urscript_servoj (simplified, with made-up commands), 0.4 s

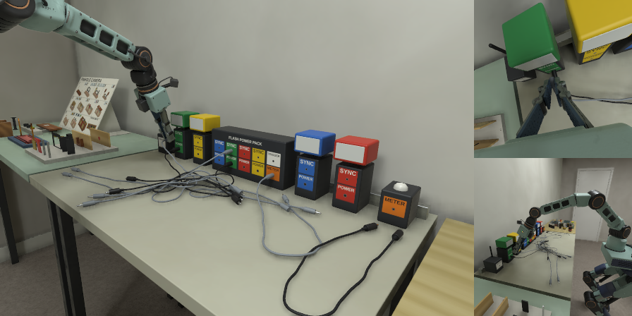R joints -38 50 -24 63 23 42 15, 724 313 96, 45 16 -88, 1 -98 -18, 11. Torso joints 223. Base. Camera 115 -565 312, 71 65 -27, 68 -74 2
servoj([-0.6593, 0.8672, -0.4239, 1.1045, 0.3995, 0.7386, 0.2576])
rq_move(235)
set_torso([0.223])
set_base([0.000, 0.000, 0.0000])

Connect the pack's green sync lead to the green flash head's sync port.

servoj([-0.6626, 0.8744, -0.4290, 1.0958, 0.3969, 0.7339, 0.2646])
rq_move(255)
